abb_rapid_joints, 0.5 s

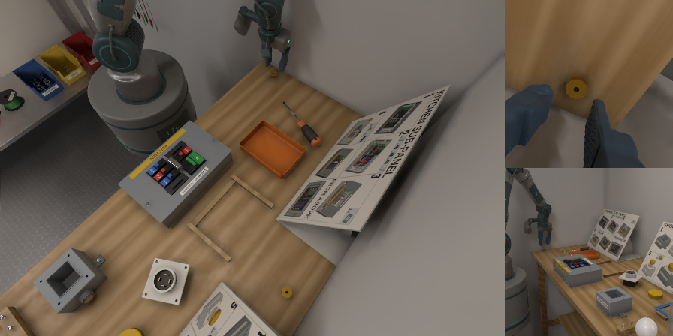R joints -42 17 121 18 40 -75, 337 341 57, -9 19 -98, -97 -23 4, 36. Torso joints 103. Base. Camera 781 -261 713, -30 34 -89, 76 65 -1
MoveAbsJ [-41.8,17.5,120.8,18.5,39.5,-75.1], vmax, fine, tool0;
g_MoveTo 36.2;
Set_torso [103.3];
Set_base [0.0,0.0,0.0];

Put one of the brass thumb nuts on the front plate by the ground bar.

MoveAbsJ [-41.8,18.9,121.6,19.4,37.2,-76.4], vmax, fine, tool0;
Set_base [0.1,-0.1,0.0];
